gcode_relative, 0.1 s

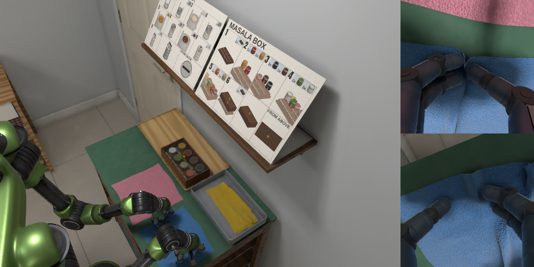R 496 -244 20, 3 0 -100, -97 24 -3, 41, tips 0 -27 145, 12 25 147, -12 36 148. L 482 -40 16, 3 0 -100, 100 2 3, 3, tips 0 8 143, 12 -13 145, -12 -11 144. Base. Camera 226 -737 1343, 38 58 -72, 84 -55 0

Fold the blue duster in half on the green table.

T1 G91 G1 X0.9 Y0.4 Z0.1 A0.0 B0.0 C0.0 S34.1
T1 M100 (middle) 0.0 -1.7 -1.0
T2 G91 G1 X1.6 Y0.5 Z-0.9 A0.0 B0.0 C0.0 S7.4
T2 M100 (thumb) 0.0 0.3 1.1
T2 M100 (index) 0.0 -0.9 0.3
T2 M100 (middle) 0.0 -0.6 1.4
